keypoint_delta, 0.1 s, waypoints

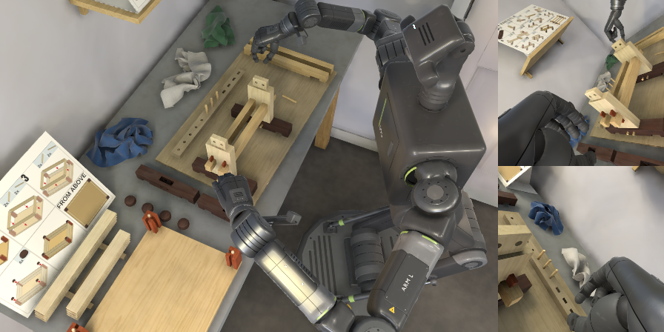R 9 1032 1113, -21 98 0, -98 -21 -1, 5, tips 15 32 125, 16 61 125, 7 43 74, -10 40 66, -21 40 59. L -68 960 551, -23 90 37, 18 42 -89, 26, tips 15 -27 125, 21 -68 126, 4 -67 125, -12 -68 121, -27 -70 109. Base. Camera 1223, -3 83 55, 100 3 0

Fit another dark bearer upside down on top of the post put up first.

R500500499504500499495498500t500500500i501500501m500500500r500500499l500500500 L500500501500501499499501499t500500500m500499500r500500500l499500500 B501505490
